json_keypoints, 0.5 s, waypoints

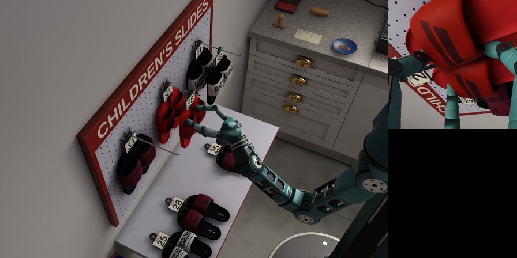R 551 -321 367, 86 -48 17, 49 68 -54, 70, tips 0 -35 156, 45 26 154, -37 21 161. Camera 637 563 1444, -6 -61 -79, -99 10 -1
{"arm": {"points": [447.7, -263.1, 346.6, 528.8, -351.3, 391.8, 572.8, -290.2, 343.1], "thumb": [0.0, -34.7, 156.1], "index": [45.4, 26.2, 154.4], "middle": [-36.5, 21.1, 161.1]}}

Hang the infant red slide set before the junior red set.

{"arm": {"points": [448.9, -264.3, 341.1, 533.0, -347.4, 383.9, 570.5, -296.5, 343.2], "thumb": [0.0, -29.5, 155.2], "index": [22.3, 15.2, 150.5], "middle": [-26.9, 16.3, 160.3]}}
